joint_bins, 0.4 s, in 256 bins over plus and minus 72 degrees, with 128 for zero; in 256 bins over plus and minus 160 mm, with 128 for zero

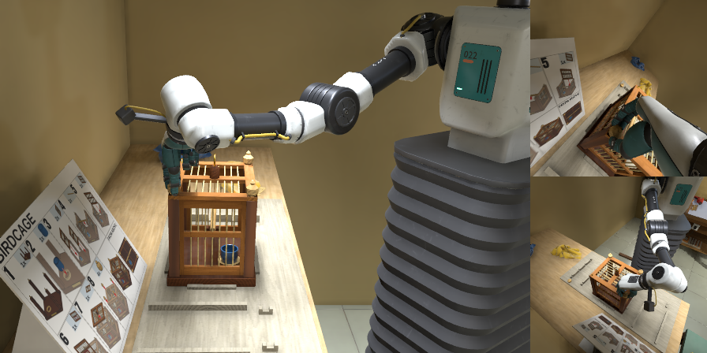R joints 62 -5 33 -38 -108 107, 600 -288 244, 0 0 -100, -35 -94 0, 18, tips 15 30 124, 24 62 125, 6 63 124, -10 43 56, -22 42 51. Torso joints 446. Base. Camera 1000 589 621, -55 -76 -34, -82 57 5

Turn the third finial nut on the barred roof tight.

107 127 169 122 141 77 75 126 119 129 129 135 129 128 133 129 128 128 128 128 128 128 128 128 128 128
